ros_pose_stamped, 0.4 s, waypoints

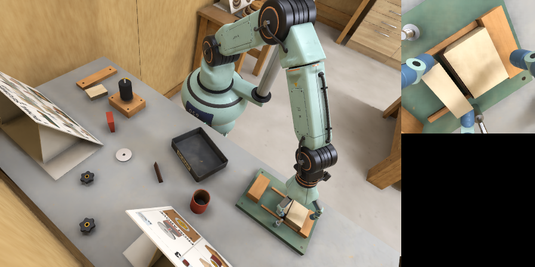R 297 505 916, 2 26 -97, 90 41 13, 89, tips 0 -49 146, 50 29 147, -44 24 146. Base. Camera 757 289 1609, -59 -22 -77, -51 85 16
pose: {position: {x: 0.2965, y: 0.5054, z: 0.9156}, orientation: {x: -0.532, y: -0.836, z: -0.117, w: 0.060}}
gripper: {position: 0.0888}
thumb: {thumb_x: 0.0000, thumb_y: -0.0494, thumb_z: 0.1465}
index: {index_x: 0.0503, index_y: 0.0288, index_z: 0.1465}
middle: {middle_x: -0.0436, middle_y: 0.0242, middle_z: 0.1462}
base: {forward: 0.0000, left: 0.0000, turn_left: 0.000}

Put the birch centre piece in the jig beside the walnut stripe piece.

pose: {position: {x: 0.2966, y: 0.5097, z: 0.9001}, orientation: {x: -0.530, y: -0.838, z: -0.114, w: 0.062}}
gripper: {position: 0.0734}
thumb: {thumb_x: 0.0000, thumb_y: -0.0413, thumb_z: 0.1450}
index: {index_x: 0.0507, index_y: 0.0288, index_z: 0.1465}
middle: {middle_x: -0.0351, middle_y: 0.0134, middle_z: 0.1451}
base: {forward: -0.0002, left: -0.0002, turn_left: 0.000}
